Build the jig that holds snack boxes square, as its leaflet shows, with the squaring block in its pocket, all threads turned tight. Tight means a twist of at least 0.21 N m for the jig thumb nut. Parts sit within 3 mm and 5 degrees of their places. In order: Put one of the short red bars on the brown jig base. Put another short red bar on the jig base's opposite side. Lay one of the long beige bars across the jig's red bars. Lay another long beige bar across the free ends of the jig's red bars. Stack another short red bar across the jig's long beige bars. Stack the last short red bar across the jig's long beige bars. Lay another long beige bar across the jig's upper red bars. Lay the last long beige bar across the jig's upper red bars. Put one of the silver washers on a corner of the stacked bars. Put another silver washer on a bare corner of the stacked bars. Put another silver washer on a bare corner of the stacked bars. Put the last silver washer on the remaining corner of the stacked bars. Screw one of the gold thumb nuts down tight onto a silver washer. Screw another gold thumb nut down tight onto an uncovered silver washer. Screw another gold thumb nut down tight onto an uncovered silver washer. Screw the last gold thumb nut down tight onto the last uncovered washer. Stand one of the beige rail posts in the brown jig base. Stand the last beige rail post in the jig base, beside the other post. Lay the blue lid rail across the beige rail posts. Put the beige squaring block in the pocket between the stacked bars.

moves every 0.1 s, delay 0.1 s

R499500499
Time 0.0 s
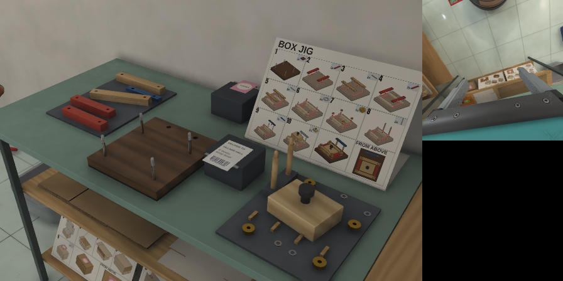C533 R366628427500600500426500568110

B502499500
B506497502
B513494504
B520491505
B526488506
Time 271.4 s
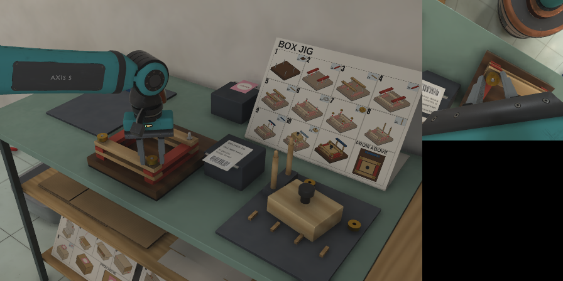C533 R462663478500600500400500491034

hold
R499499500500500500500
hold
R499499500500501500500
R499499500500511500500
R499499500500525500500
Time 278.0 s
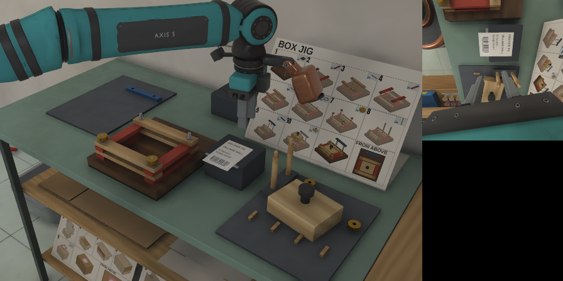C533 R524635477500600500534500594039

R561500499500471499500
R560502499500472499500
R558508498500473500500
R550523498500477500500
R541539498500481500500
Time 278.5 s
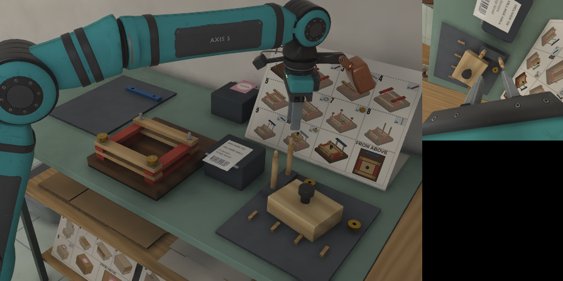C533 R550638477499600500493500600039

R528553499501487499500
R518559500501491499500
R510559499500494499500
R506555499
R503547499
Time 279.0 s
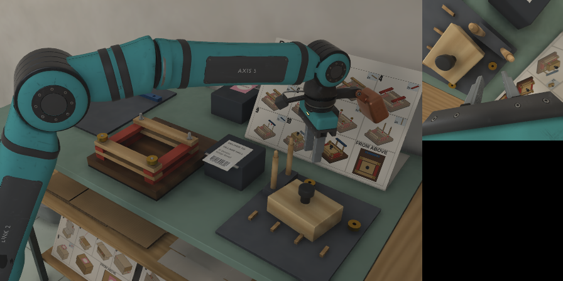C533 R559663477500600500478500598039

R501537500
R499526500
R499516500
R499508500
hold
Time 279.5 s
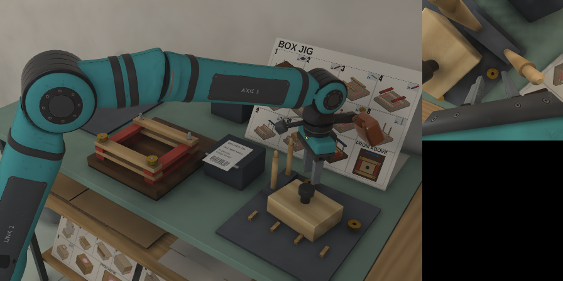C533 R559675477500600500478500598039

hold
hold
R499498499500499500500
hold
hold
hold
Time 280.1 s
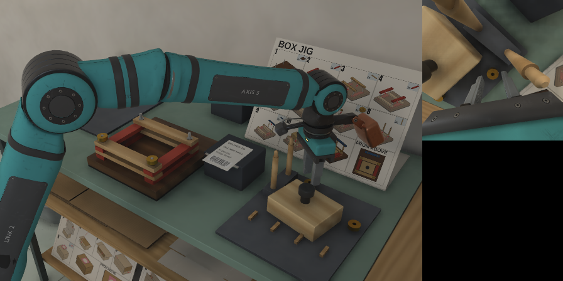C533 R559675477500600500478500597039

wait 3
R498500500
R498502500
R498504500
R498504499
R498505499
R498505499
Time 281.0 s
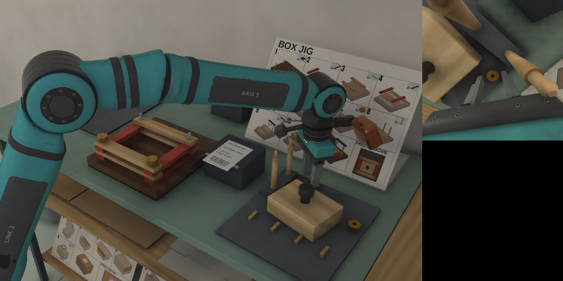C533 R559677476500600500478500597039

R499505500
R499505500
R499504500
R499504500
R499504500
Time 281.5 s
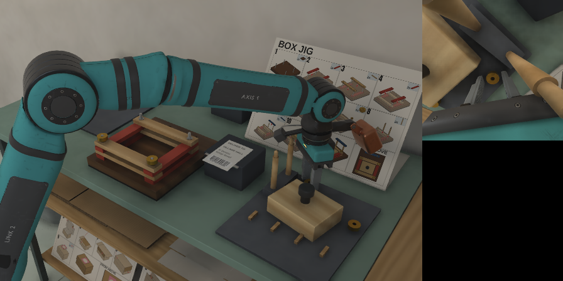C533 R559680477500600500478500597039

R499503500
hold
R499500499
R499499499501500500461
hold
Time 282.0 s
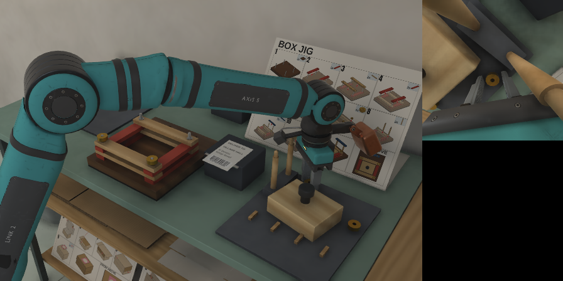C533 R559681477500600500477500597034

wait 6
R498498500
hold
hold
hold
R499492500
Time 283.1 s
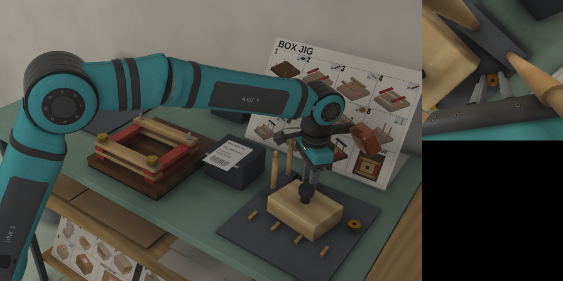C533 R559681477500600500478500597025

R499484500
R498470500
R498457500
R496444501500498500500
R494437502500496500500
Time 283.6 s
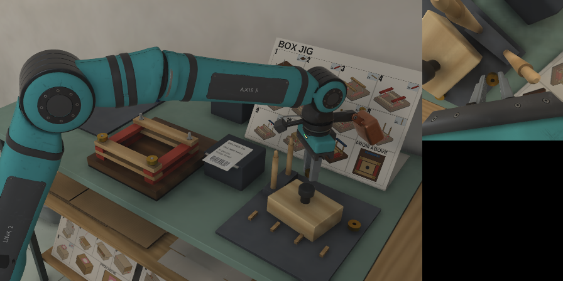C533 R558668477500600500477500597025

R490433504500494500500
R486433506500491500500
R479436510500486500500
R472442514500481500500
R463455518500475500500
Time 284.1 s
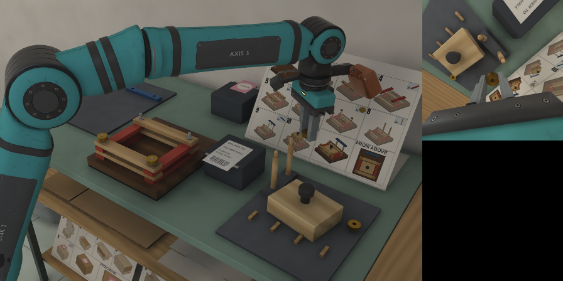C533 R553643480500600500464500593025

R457470521500471500500
R452484524500467500500
R450493525500466500500
R449497525500465500500
R449499524500466501500
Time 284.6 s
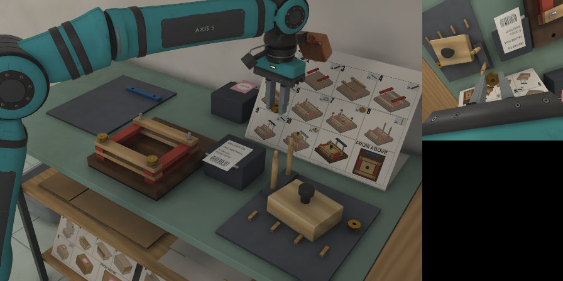C533 R532634490501600500422501563025

R449498524500465501500
R449498525501465501500
R450498525501465500500
R450499525501466500500
R450499525500466500500
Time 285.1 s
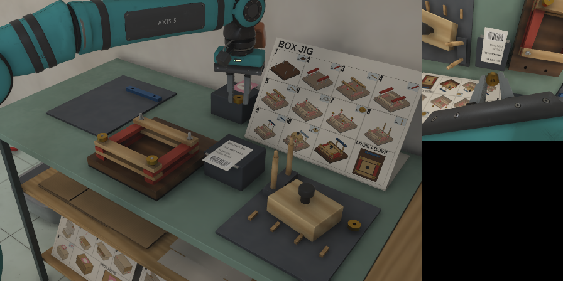C533 R511634501501600500401501515025

R449499525500466501500
R449498525500465501500
R449499525500465501500
R450498525500465501500
R450499525500465501500
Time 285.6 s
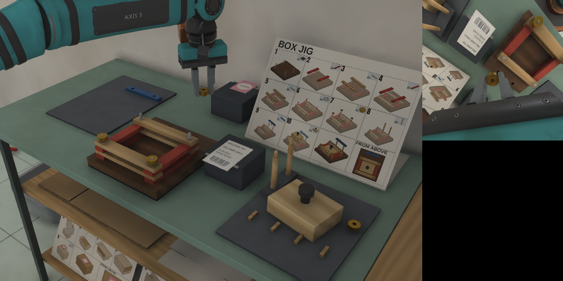C533 R489634512501600500407500463025

R450498525500465501500
R449499525501465500500
R449498525501466500500
R449500525500466501500
R450503525500466501500
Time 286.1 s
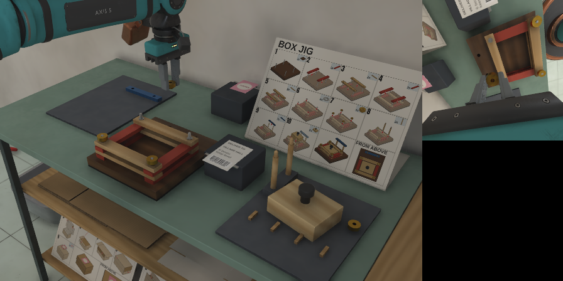C533 R469634522501600500435501424025

R452509525500466501500
R457519522500470501500
R463527518500475500500
R474532512500483500500
R485531507501489500500
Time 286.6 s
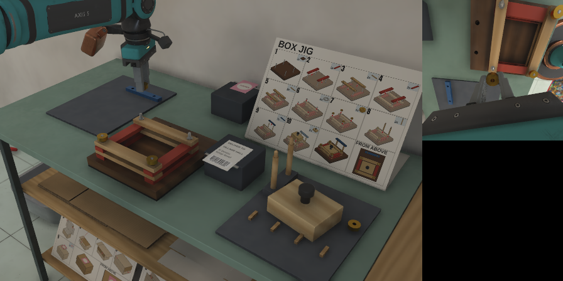C533 R450643532501600499477500403025

R493525503
R497517500
R499508499
R499503499
hold
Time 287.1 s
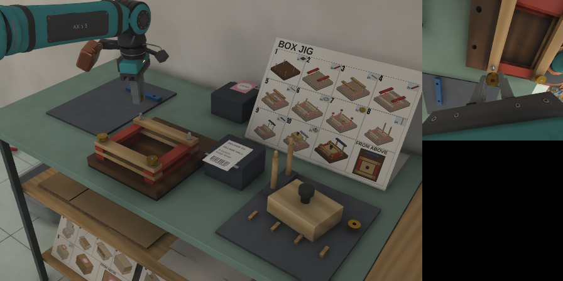C533 R448650533500600500482500402025

hold
hold
hold
hold
R500499499
hold
hold
R500499499
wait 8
R499501499
R499504499
R499510499
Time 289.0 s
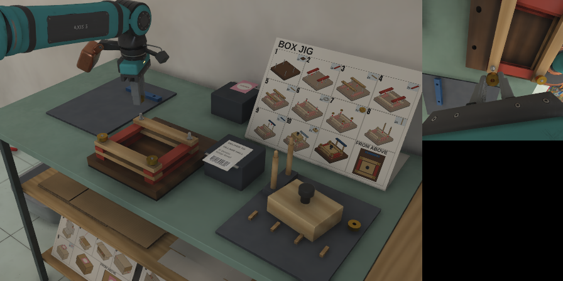C533 R448651533500600500482500402025

R499514500
R499517500
R499517499
R499515499
R500512499
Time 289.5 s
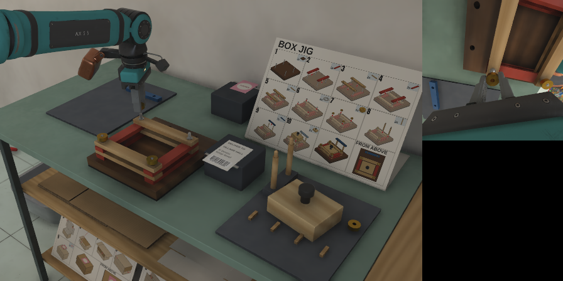C533 R448658533500600500482500402025

R500510499
R500508499
R499506499
hold
hold
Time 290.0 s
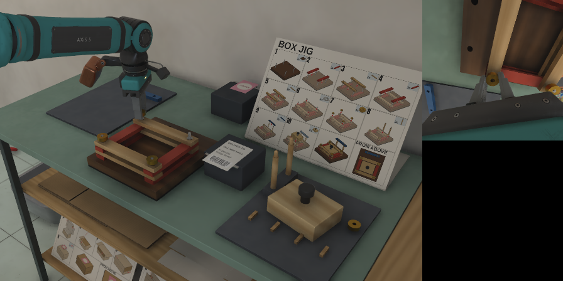C533 R448662533500600500482500402025

hold
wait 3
R500499499500513500500
R500499499500528500500
R500499499500545500500
R500499500500556500500
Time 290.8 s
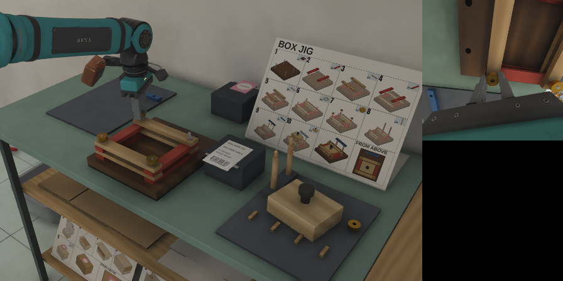C533 R448662533500600500462500407025

R500499500500563500500
R500499499500565500500
R500499499501565500500
R500499499501565500500
R499499499501566500500
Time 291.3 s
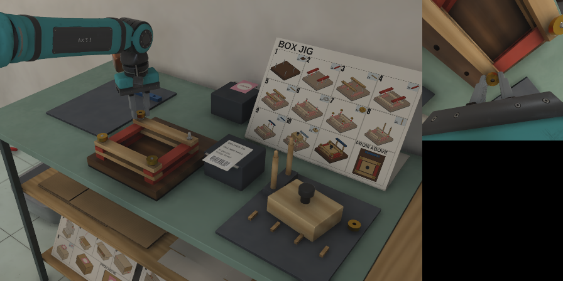C533 R448662533500600500403500477025

R499499499500566500500
R499499499500565500500
R499499499500565500500
R499499499500565500500
R499499499500566500500
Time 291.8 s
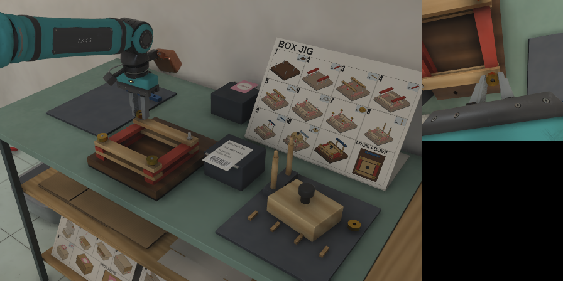C533 R448662533500600500428500569025

R499499499500566500500
R499499499500565500500
R499499499500565500500
R499499500500565500500
R499499500500566500500
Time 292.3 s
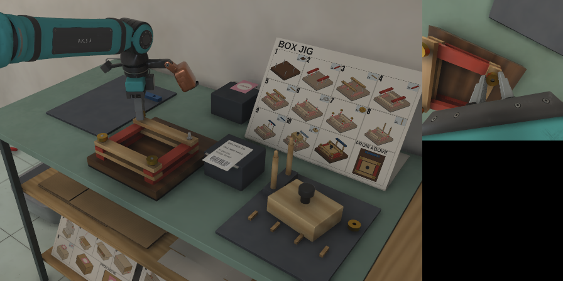C533 R448662533500600500518500598025

R499499500500566500500
R499499500500565500500
R499499500500565500500
R499499500500565500500
R499499500500564500500
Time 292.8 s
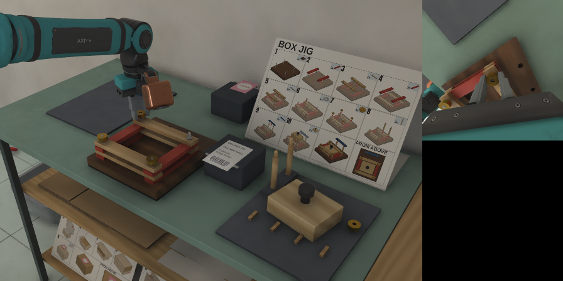C533 R448663533500600500593500538025

R499499500500557500500
R499499500500547500500
R500499500500530500500
hold
hold
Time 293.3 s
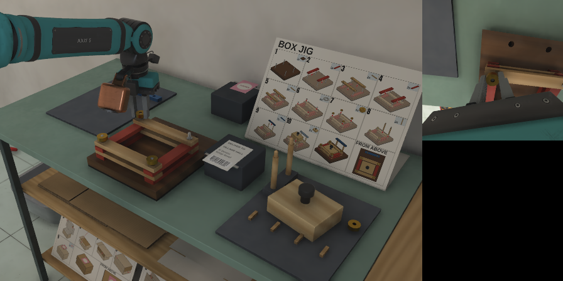C533 R448663533500600500595500468025

hold
hold
R499499500500499500510
R499499500500499500509
hold
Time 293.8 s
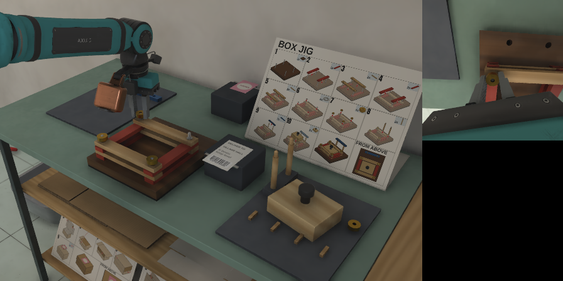C533 R448663533500600500594500466034

R500499499
R500499499500498500500
R500499499500487500500
R499499499500472500500
R499499499500454500500
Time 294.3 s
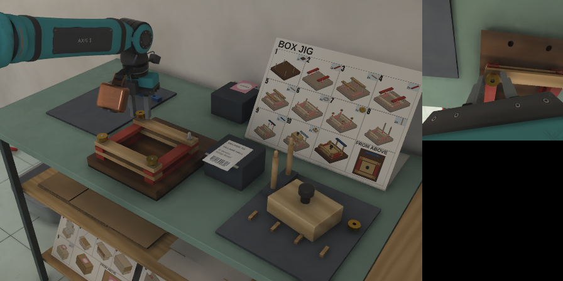C533 R448663533500600500598500480034

R499499499500442500500
R500499499500435500500
R500499500500432500500
R499499500500431500500
R499499499501431500500
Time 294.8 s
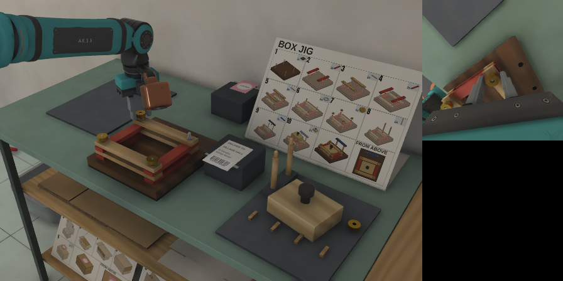C533 R448663533500600499573501568034

R499498499501432500500
R500498499501432499500
R500499499501432499500
R499499499500431499500
R499499499500431500500
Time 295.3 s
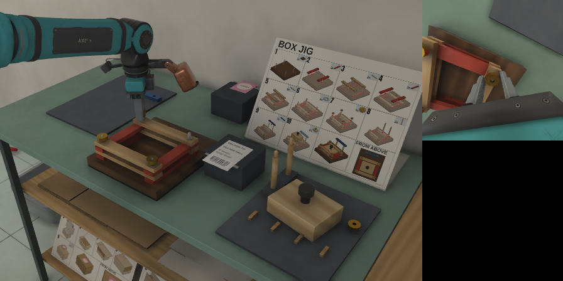C533 R448663533500600500478500598034

R499499499500431500500
R500499499501432500500
R500499499501432500500
R500498499500432500500
R499499500500431500500
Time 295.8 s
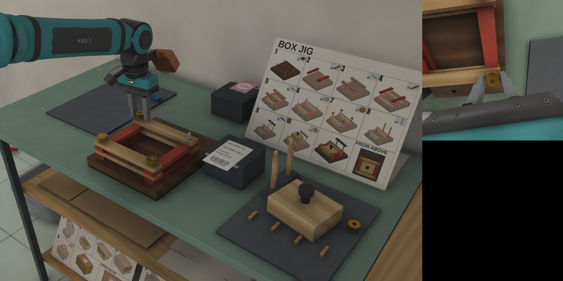C533 R448663533500600500405500530034

R499499500500431500500
R499499499500432501500
R500498499500432501500
R500499499500432501500
R500499500500431500500
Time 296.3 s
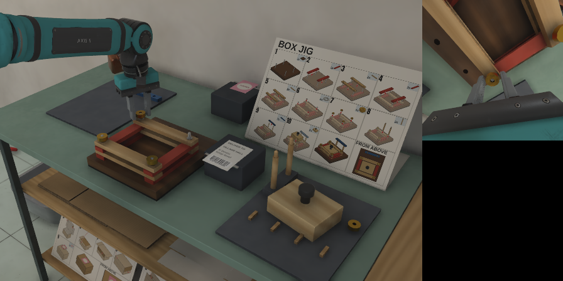C533 R448663533500600500419500441034

R500499499500431500500
R499499499500431500500
R499499499500433500500
R499499500499441500500
R500499500499453500500
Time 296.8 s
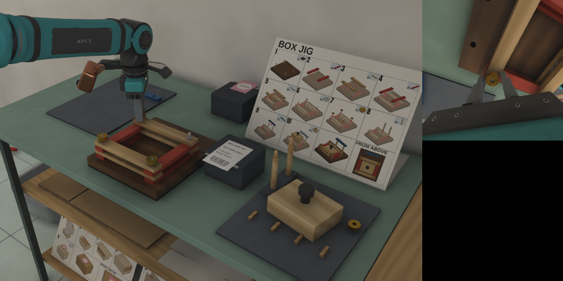C533 R448663533500600501518501402034

R500499500499471500500
R500499499500486500500
hold
hold
hold
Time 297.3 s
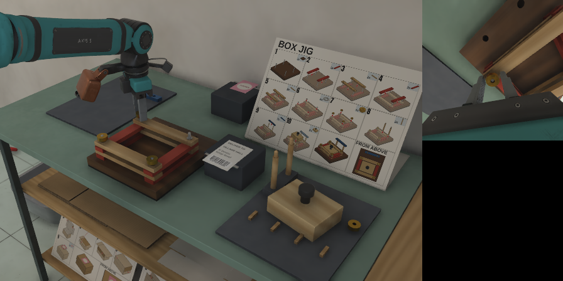C533 R448663533500600500543500410034

R499498499500501500466
hold
hold
hold
R499499500500507500500
R499499500500520500500
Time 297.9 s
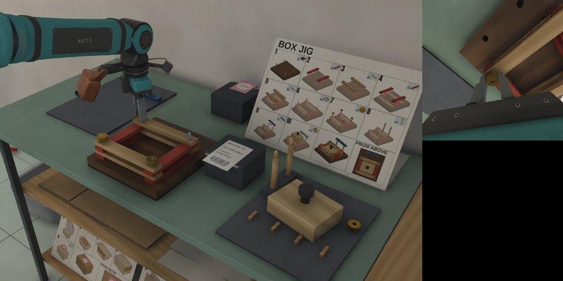C533 R448663533500600500541500409025

R499499500500537500500
R499499499500552500500
R499499499500562500500
R499499499500567500500
R499499500500568500500
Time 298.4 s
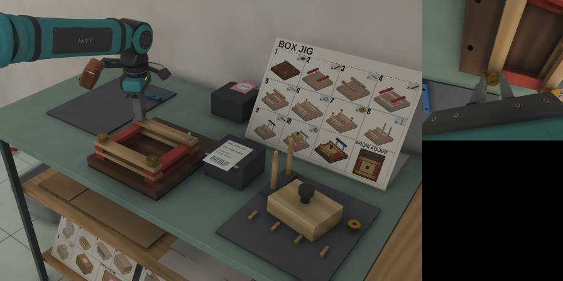C533 R448663533500600500467500406025

R499499500500569500500
R499499500500569500500
R499499500501568500500
R500499500501568500500
R500499500501568500500
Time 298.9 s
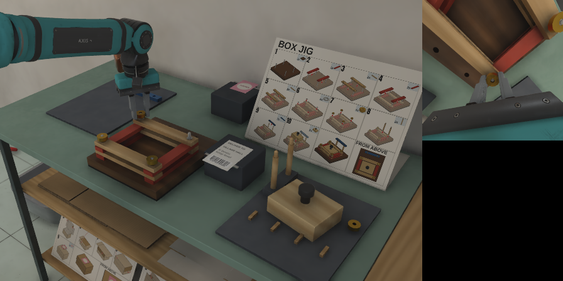C533 R448663533500600500404500471025

R500499500500569499500
R499499500500569499500
R499499500500569499500
R500499500500568499500
R500499500500568499500
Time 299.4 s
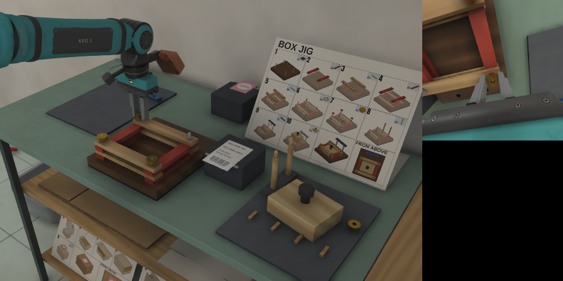C533 R448663533500600500434500575025

R500499500500568499500
R500499500500569499500
R500499500500569500500
R500499500500569500500
R500499500500568500500
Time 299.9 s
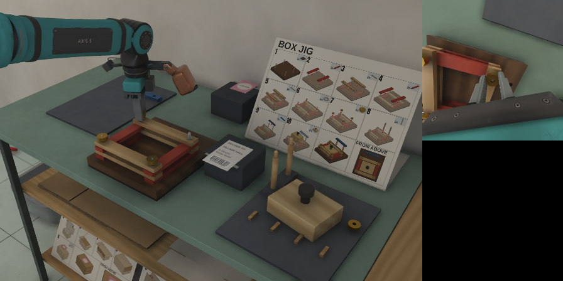C533 R448663533500600500532500595025

R500499499500568500500
R500499499500568500500
R500499499500569500500
R500499499500569500500
R500499499500564500500
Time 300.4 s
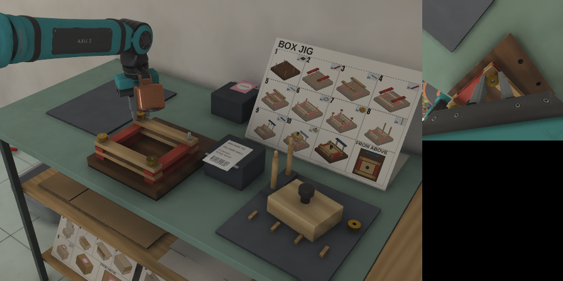C533 R448663533500600500598500520025

R499499499500554500500
R499499499500539500500
hold
R500499499500508500500
hold
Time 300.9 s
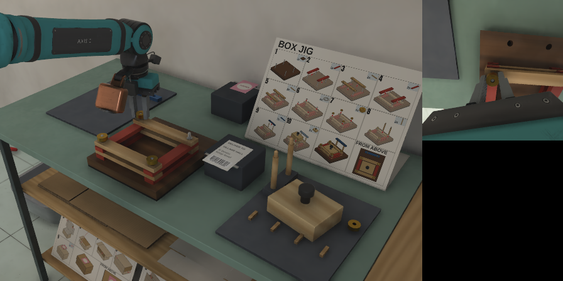C533 R448663533500600500594500467025

hold
hold
R499499499500500500510
R499499499500500500509
hold
hold
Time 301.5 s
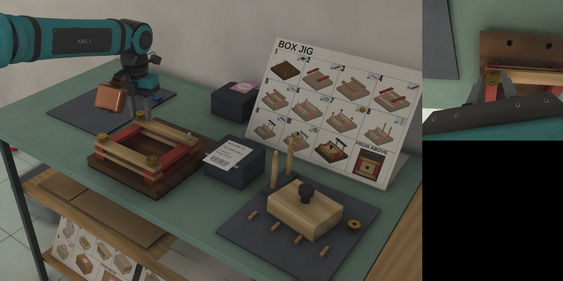C533 R448663533500600500594500467034

R500499500500493500500
R500499500500480500500
R500499500500463500500
R499499499500448500500
R499498499500438500500
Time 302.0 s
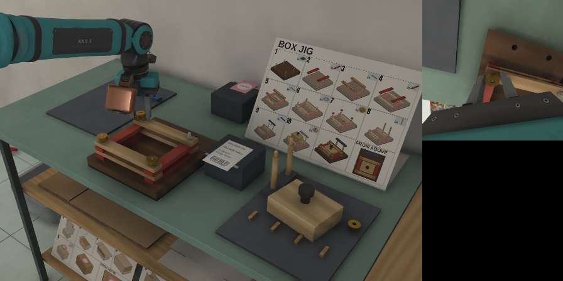C533 R448663533500600500600500504034

R499498499500433500500
R500499499500431499500
R500499499500431499500
R499499499500431499500
R499499499500432500500
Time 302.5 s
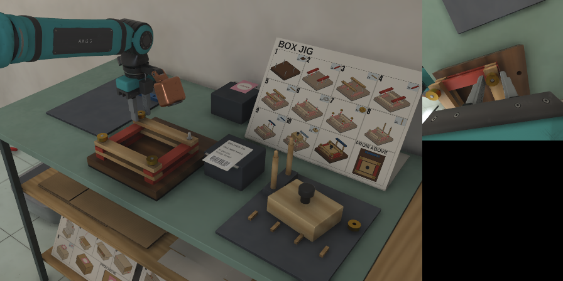C533 R448663533500600500548500588034

R499499499500432500500
R500499500501432500500
R500498500501431500500
R499498499501431500500
R499499499500431500500
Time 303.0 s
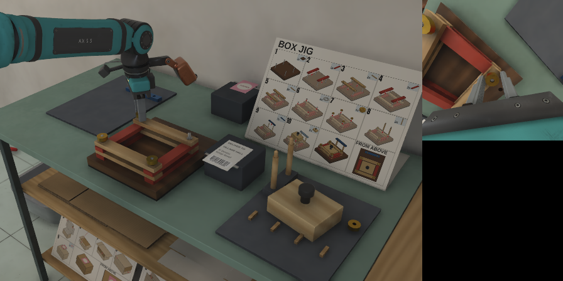C533 R448663533500600500448500586034

R499499499500432500500
R500499499500432500500
R500499499501432500500
R500499499501431500500
R500499499500431500500
